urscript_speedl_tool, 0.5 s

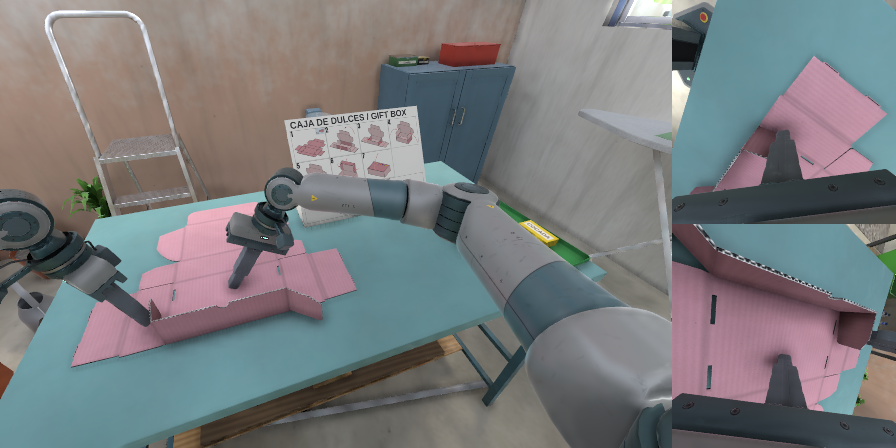R -230 499 441, -52 84 -17, -79 -55 -28, 0. L -367 477 330, 25 97 8, -87 19 46, 0. Base. Head -21 37. Camera 1315, 0 61 80, 100 0 0

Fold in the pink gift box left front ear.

speedl(in_tool([0.000, 0.000, 0.000, 0.00, 0.00, 0.00]), a=5) # right
rq_move(255) # right
speedl(in_tool([-0.043, -0.106, 0.032, 0.06, -0.03, -1.32]), a=5) # left
rq_move(255) # left
set_base([0.000, 0.000, 0.000])
set_head([0.00, 0.00])
